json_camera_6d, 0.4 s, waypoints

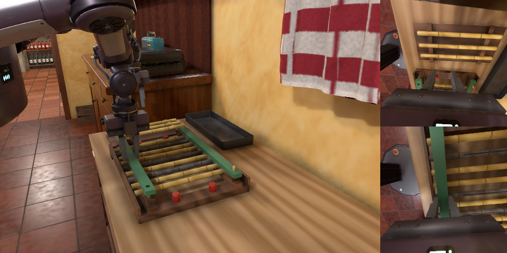R -167 80 805, 3 94 35, 91 -17 37, 23. L -198 -81 1065, 11 98 18, 91 -17 37, 36. Base. Camera 430, -3 -94 -35
{"right": {"position": [-0.167, 0.080, 0.805], "rotation": [-0.403, -0.309, 0.862, 0.915, -0.167, 0.368], "gripper": 0.023}, "left": {"position": [-0.198, -0.081, 1.065], "rotation": [-0.389, -0.122, 0.913, 0.915, -0.167, 0.368], "gripper": 0.036}, "base": [0.000, 0.000, 0.000]}

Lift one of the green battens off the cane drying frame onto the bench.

{"right": {"position": [-0.156, 0.040, 0.766], "rotation": [-0.448, -0.299, 0.842, 0.893, -0.182, 0.411], "gripper": 0.000}, "left": {"position": [-0.199, -0.081, 1.065], "rotation": [-0.389, -0.122, 0.913, 0.915, -0.167, 0.368], "gripper": 0.036}, "base": [0.000, 0.000, 0.000]}
